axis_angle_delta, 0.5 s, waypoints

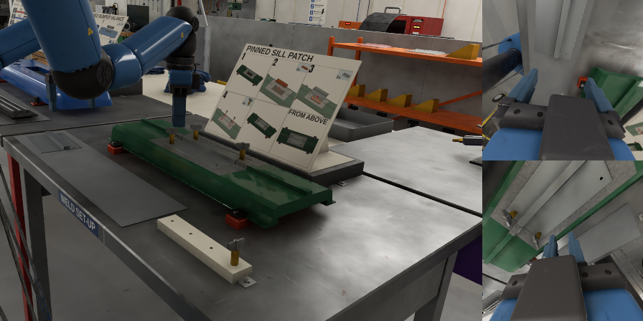R 482 -18 138, 0 1 -100, -49 -87 -1, 24. L 337 279 127, 0 0 -100, 100 2 0, 94. Base. Camera -79 -893 399, 63 71 -32, 76 -64 7

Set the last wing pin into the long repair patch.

right position: -6.8 -17.9 -0.6; rotation: -0.03 0.02 1.00 12.9
left position: 0.0 -0.1 0.0; rotation: 0.97 -0.26 0.04 0.1
base: 0.0 0.0 0.0
